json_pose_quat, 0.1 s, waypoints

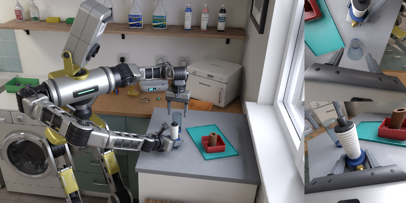R 342 310 22, -20 90 -39, 98 22 0, 58. L 263 393 101, 0 0 -100, -81 -59 0, 68. Base. Camera 1247 -472 851, -72 52 -46, 59 81 0
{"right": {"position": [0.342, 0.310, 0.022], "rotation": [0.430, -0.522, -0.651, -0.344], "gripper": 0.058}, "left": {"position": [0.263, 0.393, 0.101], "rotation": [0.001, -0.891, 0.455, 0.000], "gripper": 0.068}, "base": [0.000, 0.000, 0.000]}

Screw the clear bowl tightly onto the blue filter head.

{"right": {"rotation": [0.431, -0.522, -0.650, -0.345], "gripper": 0.045}, "left": {"position": [0.262, 0.393, 0.079], "rotation": [0.002, -0.889, 0.458, 0.001]}}
